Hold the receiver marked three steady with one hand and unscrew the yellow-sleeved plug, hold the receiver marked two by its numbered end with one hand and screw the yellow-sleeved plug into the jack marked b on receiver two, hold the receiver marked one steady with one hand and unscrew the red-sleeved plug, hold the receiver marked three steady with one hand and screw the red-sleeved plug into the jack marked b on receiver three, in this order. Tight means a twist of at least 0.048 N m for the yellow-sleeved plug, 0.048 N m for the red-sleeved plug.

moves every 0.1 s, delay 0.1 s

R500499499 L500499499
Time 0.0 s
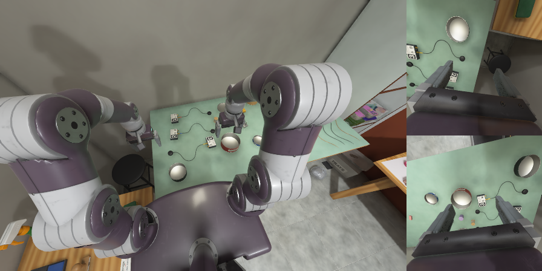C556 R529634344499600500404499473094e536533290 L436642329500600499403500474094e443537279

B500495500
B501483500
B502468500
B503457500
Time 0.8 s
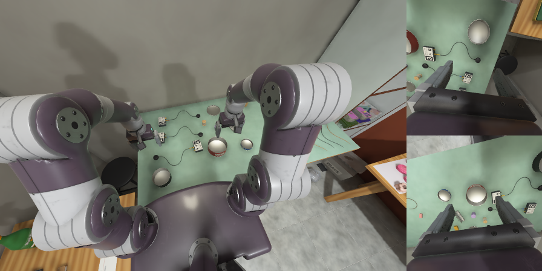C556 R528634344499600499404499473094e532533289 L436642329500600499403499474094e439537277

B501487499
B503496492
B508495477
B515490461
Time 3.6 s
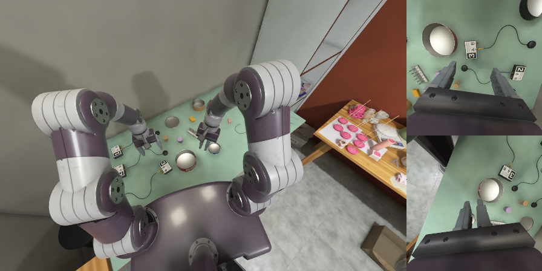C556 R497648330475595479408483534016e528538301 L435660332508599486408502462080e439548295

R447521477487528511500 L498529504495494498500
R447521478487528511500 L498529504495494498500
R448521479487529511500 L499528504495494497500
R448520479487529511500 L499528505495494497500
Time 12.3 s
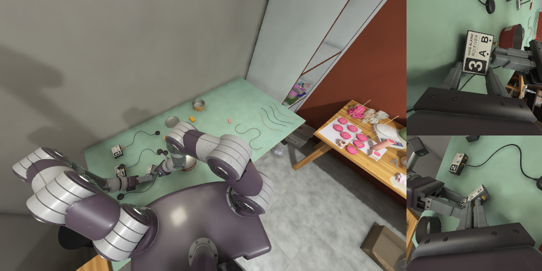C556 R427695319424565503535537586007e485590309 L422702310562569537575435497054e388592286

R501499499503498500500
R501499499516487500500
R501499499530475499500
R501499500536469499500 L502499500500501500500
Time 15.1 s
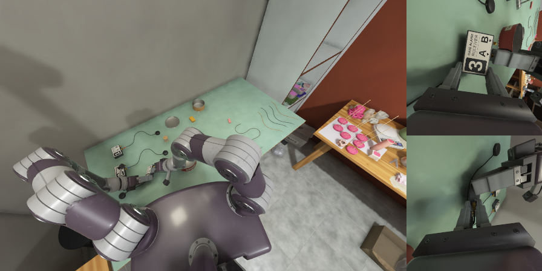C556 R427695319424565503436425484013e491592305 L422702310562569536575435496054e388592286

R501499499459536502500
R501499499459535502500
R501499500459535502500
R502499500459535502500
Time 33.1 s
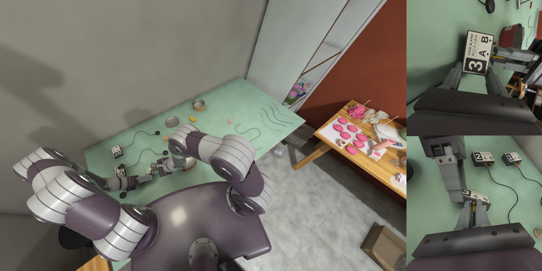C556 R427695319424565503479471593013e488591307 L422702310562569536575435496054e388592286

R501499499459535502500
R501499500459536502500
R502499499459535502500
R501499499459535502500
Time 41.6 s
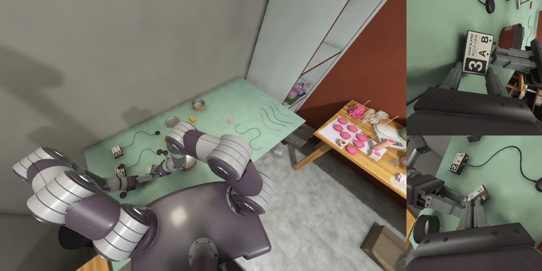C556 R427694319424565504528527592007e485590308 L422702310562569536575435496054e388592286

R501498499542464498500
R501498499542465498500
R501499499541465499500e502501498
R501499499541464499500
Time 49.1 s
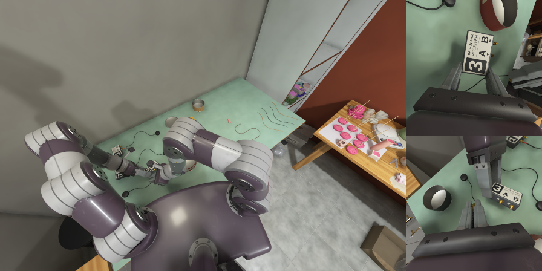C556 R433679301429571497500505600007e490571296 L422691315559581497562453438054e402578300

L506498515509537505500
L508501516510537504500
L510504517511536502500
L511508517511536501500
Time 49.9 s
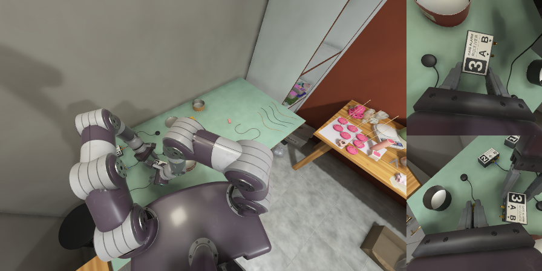C556 R433679301429571497500505600007e490571296 L429696329532590471464484408054e422582315

L511513508506521497500
L507511505504513498500
L506510504503510498500
L506510503503510498500
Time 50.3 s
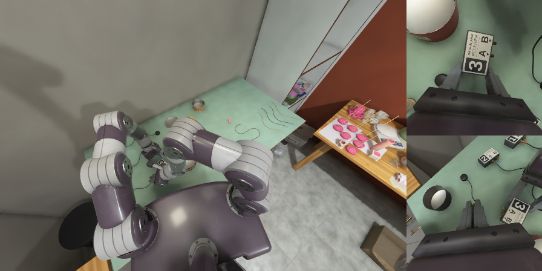C556 R433679301429570497500505600007e489571296 L433702334526592470434494425054e427588319

L506510503503510498500
L506510503502510498500
L505507503501508499500
L503503501501504499500
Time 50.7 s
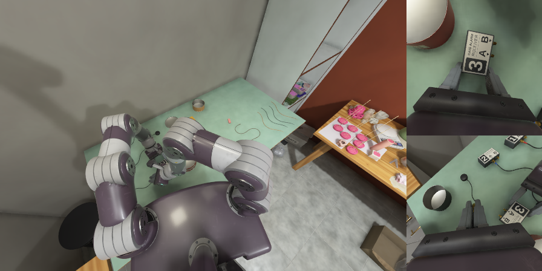C556 R433679301429570497500505600007e490571296 L436707335525592469423499436054e429593321

L502500500501502499500
L501500499500501500518
L501499499
hold
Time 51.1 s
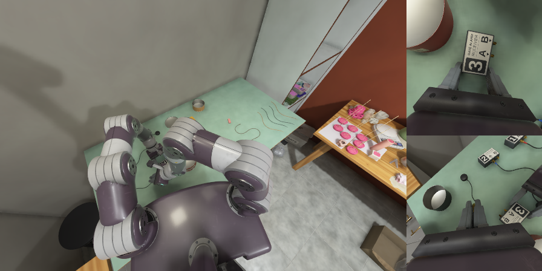C556 R433679301429570497500505600007e490571296 L436709336524592468420500440071e430594322

hold
L501498499
L500492501
L498484503
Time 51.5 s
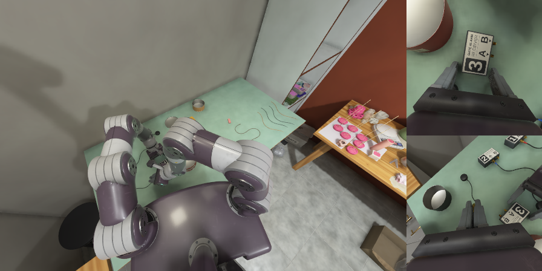C556 R433679301429570497500505600007e490571296 L436708336524592468420500440072e430594321

L497477503
L496472503
L495467501
L494465498
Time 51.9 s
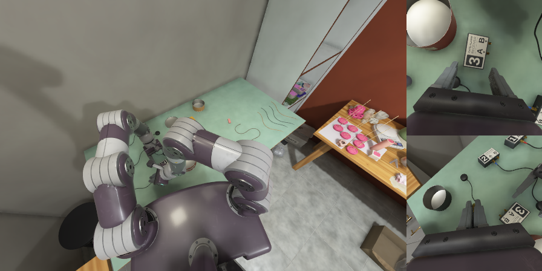C556 R433679301429570497500505600007e490571296 L434697338524592469420500440072e429587320

L495472497
L497481497
L499490498
hold
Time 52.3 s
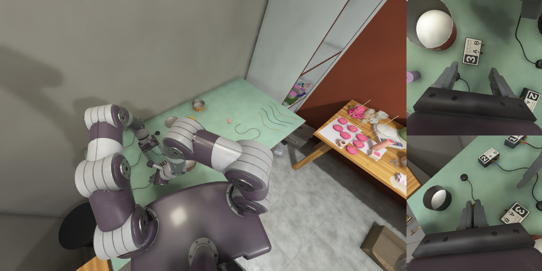C556 R433679301429570497500505600007e490571296 L432687337524592469420500440072e429577316

hold
hold
hold
B501499506
B502497517
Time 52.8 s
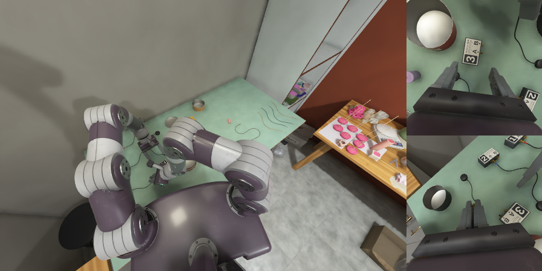C556 R433679301429570497500505600007e490571296 L432687337524592468420500440072e429577316

B504494529
B506492540
L502499500 B507491550
B508489558
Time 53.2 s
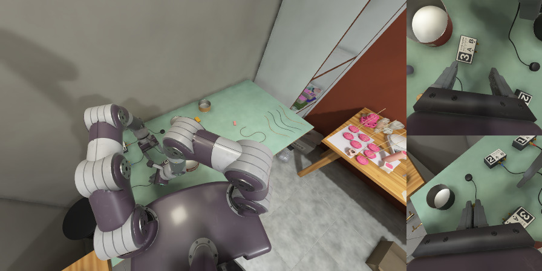C556 R433679301429570497500505600007e490571296 L432687337524592468420500440072e429577316

B510488565
B510487570
B511486575
B511486576
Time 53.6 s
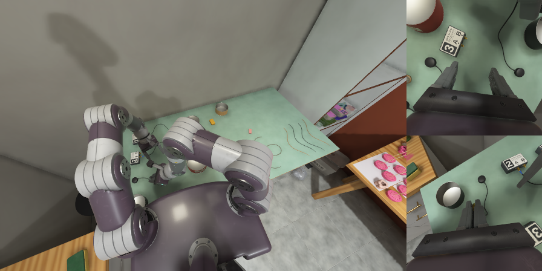C556 R433679301429571497500505600007e490571296 L432687337524592468420500440072e429577316

B511487575
B511487573
B510487569
B509488563
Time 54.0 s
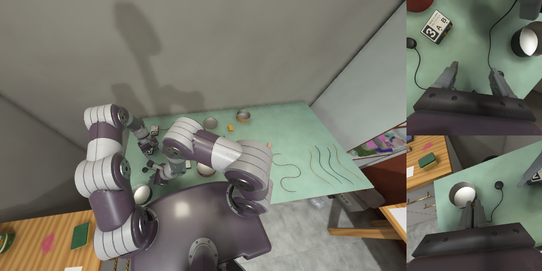C556 R433679301429570497500505600007e489571296 L432687337524592468420500440072e429577316

B508490555
B506492545
B505493535
B504495525
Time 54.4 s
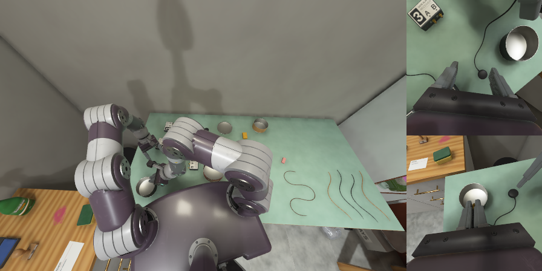C556 R433679301429570497500505600007e489571296 L432687337524592468420500440072e428577316

B502498512
hold
hold
R504500513501501501500 L502500503500488499508 B500500500
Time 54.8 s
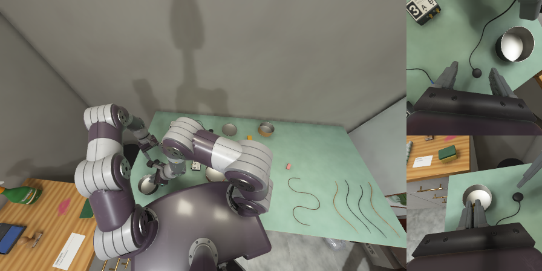C556 R433679301429570497500505600007e489571296 L432687337524592468420500440072e429577316

R507501530501503502500 L503502509501474498500
R510501541501504503500 L502504513501466498500
R511501546501505503500 L502505514500462497500
R511501548502505503500 L502504515501459497500
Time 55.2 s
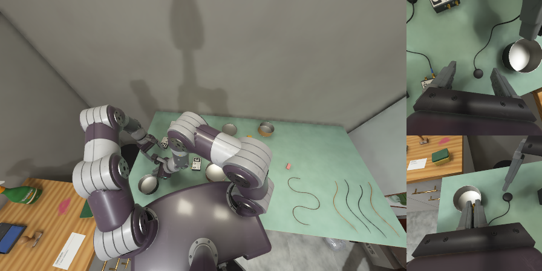C556 R435680312427569500503504600007e492573304 L433688341535591479444502417080e425578315

R511501548502505503500 L501504515501458497500
R512501548502506503500 L500503515501458497500
R512501548502506503500 L499504515501458497500
R511502547502505503500 L499504516502459497500
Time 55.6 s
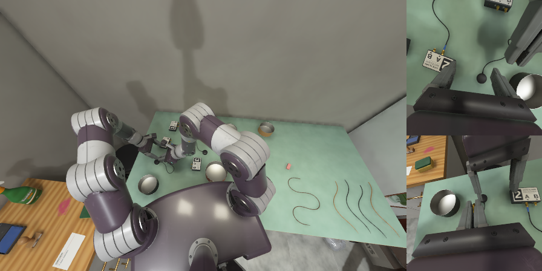C556 R439680334424565506511503599007e498577316 L433691348544590504504503400080e421578312

R511502548502505503500 L498503516502459498500
R512501549502505503500 L497503515501459498500
R512500548502505503500 L497504514501459497500
R511501548502506503500 L496504514502459497500
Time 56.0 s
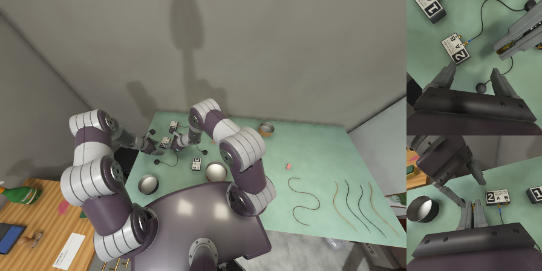C556 R444682356422561513517501599007e504582327 L432693355536588531562503422080e422578310

R511501546502506503500 L496503513501460498500
R508500534502504502500 L497502509501470498500
R505499520501502502500 L499501505501482499500
R502499509 L499500501500491500500
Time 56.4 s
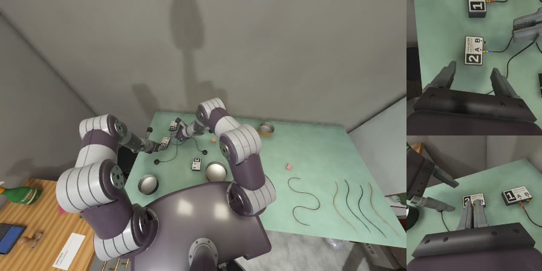C556 R448682374420557519524500597007e509588334 L430695360517587547594500467080e428580307

R501499502501501500500 L500499499500497500500
L500499499
hold
R500499499
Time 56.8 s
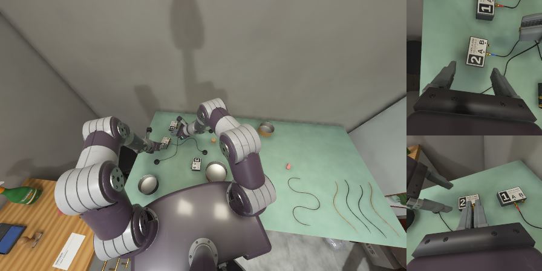C556 R448682377420557521525500597007e510589335 L430695361513587548597500475080e430581306

hold
hold
L503507501
L504515503
L504519504
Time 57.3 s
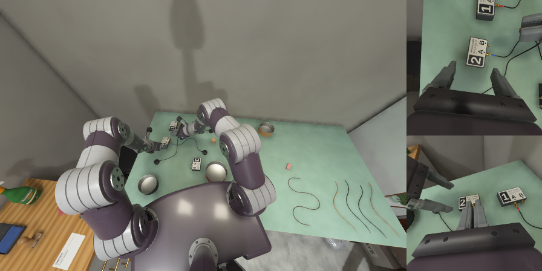C556 R448682377420557521525500597007e510589335 L430698362513587548597500475080e430584308

L504520505501500500492
L503518505
L502515505
L502511504
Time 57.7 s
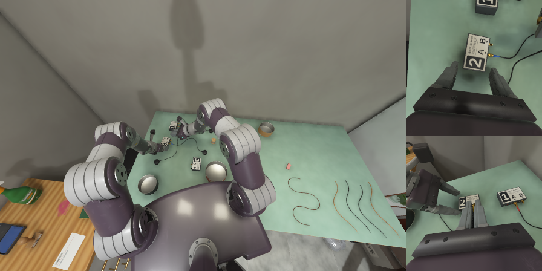C556 R448683377420557521525500597007e510589335 L432706364513586548597500475072e430592310

L502506503500500501460
L501502501500500501460
L501501499500500500490
L501500499500500500490
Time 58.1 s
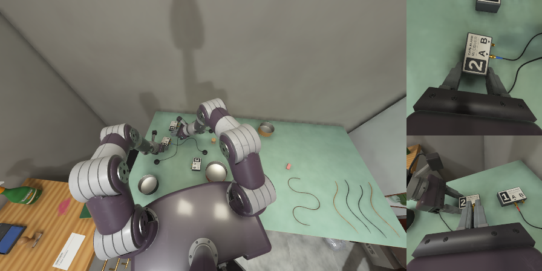C556 R448682377420557521525500597007e510589335 L432709366512587549597500475054e431594311

L501500499500500499490
L501496499498500493500
L501492499497500487500
R498502500500500501500 L500491499496500482500
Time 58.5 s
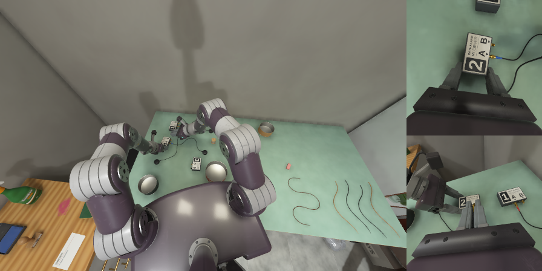C556 R448682377420557521525500597007e510589335 L432708366516587547597496475054e429593312

R495506501500500502500 L500492498495500479500
R494509501501500502500 L501493497494501478500
R494510501501500503500 L501492498495501478500
R494511501501500503500 L500493498496500483500
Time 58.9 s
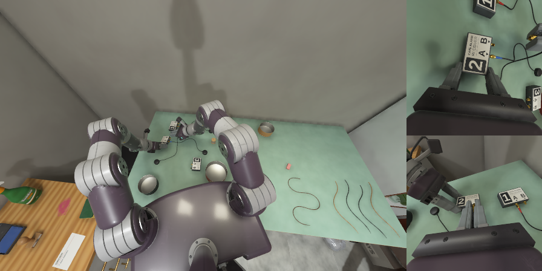C556 R446685378419555521525500597007e509593336 L432705366541582541591466476054e418594316

R494510501501501503500 L500496498498500490500
R496507501 L501497498499500495500
R498504500501500502500
hold
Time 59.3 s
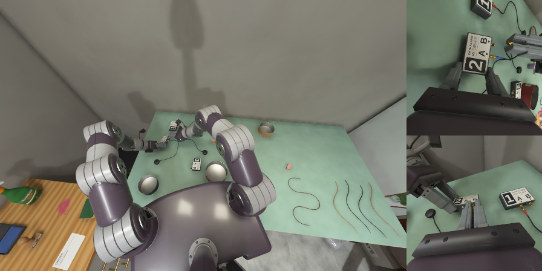C556 R444690379417552522526500597007e508600337 L433704365555575537583449478054e413597316

R501500499 L501499500
hold
hold
hold
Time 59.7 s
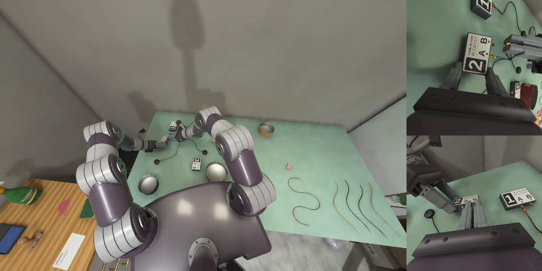C556 R443691379416550522525500597007e507601337 L432704365555575537583449478054e413598316

R501503499
R502507499
R502509499
R502510499
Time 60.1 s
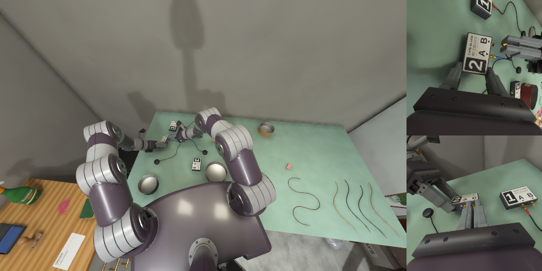C556 R443693379416550522525500597007e507602337 L432704365555575537583449478054e413597316

R500508499
R498505499
R498502499500500500500
R499500500
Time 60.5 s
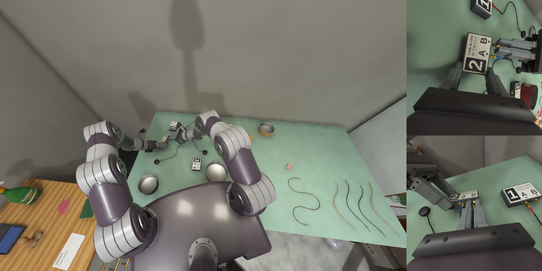C556 R443696379416550522525500597007e507606337 L432704365555575537583449478054e413597316

hold
hold
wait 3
R501500499501499500500
R500500499503498500500
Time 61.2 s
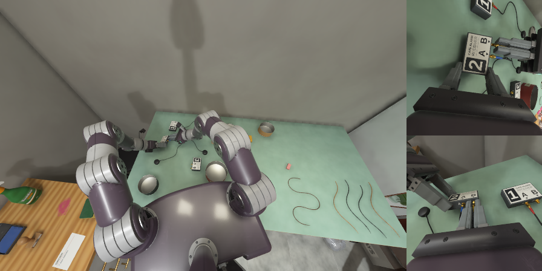C556 R442697379416550522525500597007e507607338 L432704365555575537583449478054e413597316

R500500500505497499500
R500499499507496498500
R500499499509495498500
R499500500510494498500
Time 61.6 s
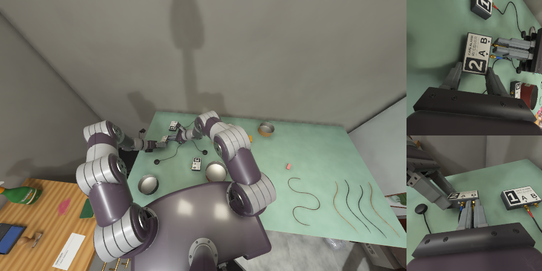C556 R442697379416550522521492598007e507607337 L432704365555575537583449478054e413597316

R499500500510494498500
R499500500506496498500
R499500499490506502500
R500500499473517507500
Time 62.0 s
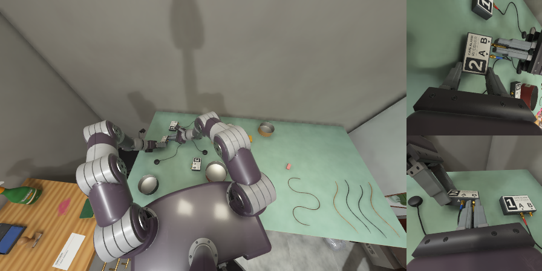C556 R442697380416550521512479597007e507608337 L432704365555575537584449479054e413597316

R500499499466521509500
R500499498465521509500
R500499498465521509500
R501499498468520508500
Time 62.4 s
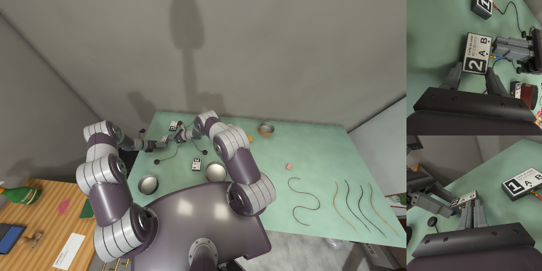C556 R442697379416550521539528588007e506607338 L432704365555575537584449479054e413597316

R502498498480512505500
R503498498
R503498498
hold
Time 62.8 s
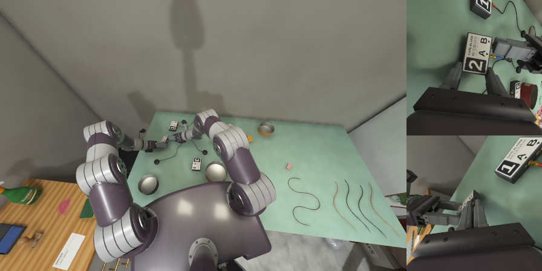C556 R442697379416550522551556566007e506606339 L433704365555575537583449478054e413597316

hold
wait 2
R501499499484510504500
R499499499468519509500
R499499499463522510500
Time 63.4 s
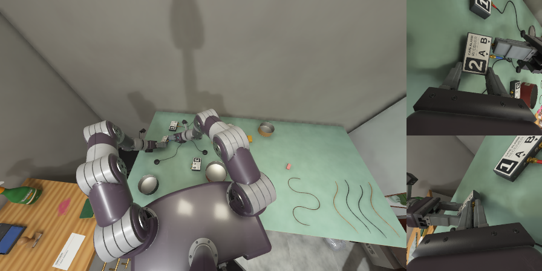C556 R442697379416550522553563556007e506606339 L433704365556575537583449478054e413598316

R500499499462523510500
R501499499463523510500
R501499499462522509500
R500498499462522509500
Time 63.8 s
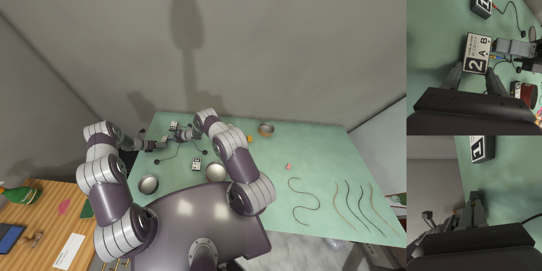C556 R442697379416550522549587493007e505606340 L432704365555575537583449478054e413597316

R500499499465521509500
R500499499479513506500
R501499499
R501499498499501500500
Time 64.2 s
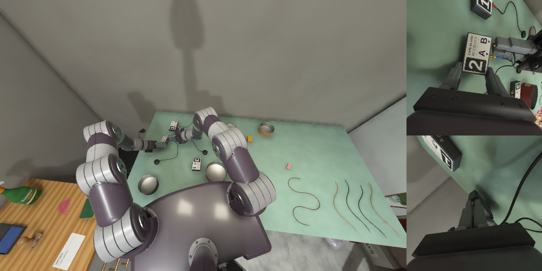C556 R441697379416550522530576442007e505606341 L432704365555575537583449478054e413597316

hold
hold
R500499499500499500510
R501499499500499500506
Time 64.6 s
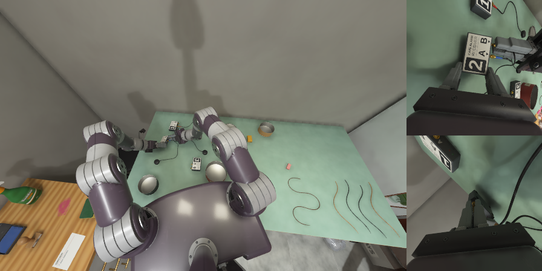C556 R441697379416550522529575441007e504606341 L432704365555575537583449478054e413597316

R501499499
hold
R501498499504498499500
R503498500520489495500
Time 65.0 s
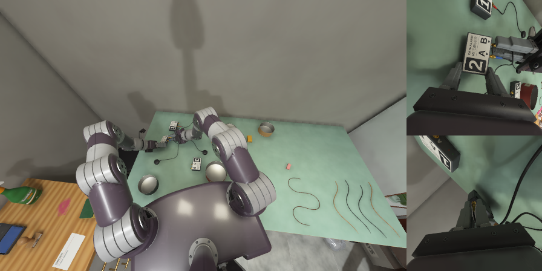C556 R441697379416550521530575441013e505606341 L432704365555575537583449478054e413597316

R505497501536478491500
R506497500544473489500
R506497499546473489500
R503498499546473489500
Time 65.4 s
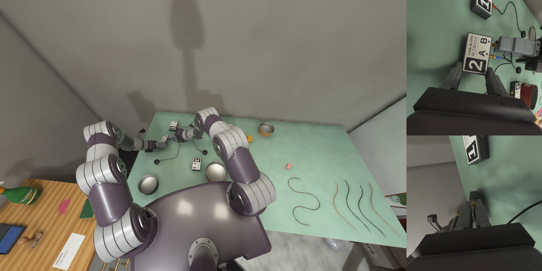C556 R443696380416550521552586501013e506605341 L432704365555575537583449478054e413597316

R501498499546473488500
R501499498545473488500
R501499499545473489500
R501499499545473489500
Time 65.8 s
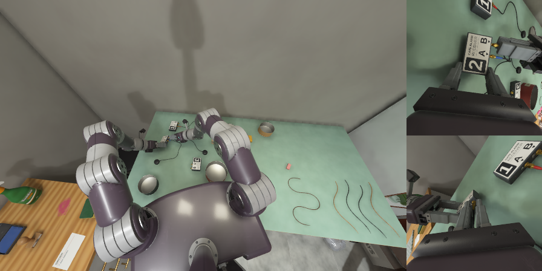C556 R444696380416550522548548573013e507605339 L432704365555575537583449478054e413597316

R501499499545473488500
R501499499545472488500
R501499499545472489500
R501498499546473489500
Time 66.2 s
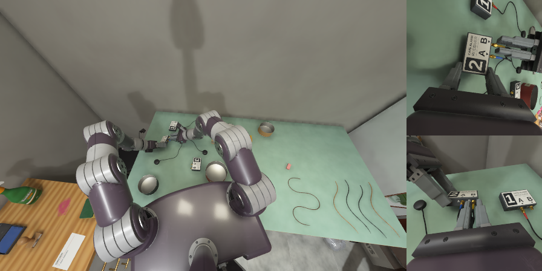C556 R444696380416550521506470595013e508607337 L432704365555575537583449478054e413597316

R500499499545473488500
R499500499546473488500e500504498
R498501500545473489500
R496502499545472488500
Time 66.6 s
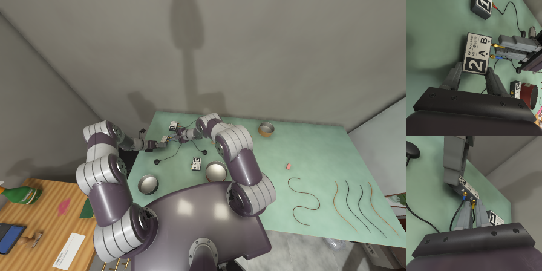C556 R443696380416550522469423556013e509608335 L432704365555575537583449478054e413598316

R496501498545473488500
R499500498545473489500
R501499499542475489486
R501499499526484493500
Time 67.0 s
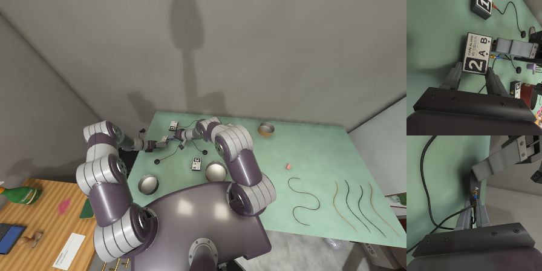C556 R442697380416550521446418479012e509611332 L432704365555575537583449478054e413598316

R501499499509495498500
hold
R500499499497502501500
R500499499480512505500
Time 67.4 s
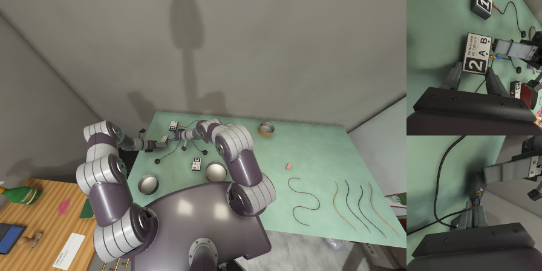C556 R442697380416550522445425463007e510612331 L432704365555575537583449478054e413597316

R501499499463522510500
R501499499456526512500
R501499499455527512500
R501499499455527511500
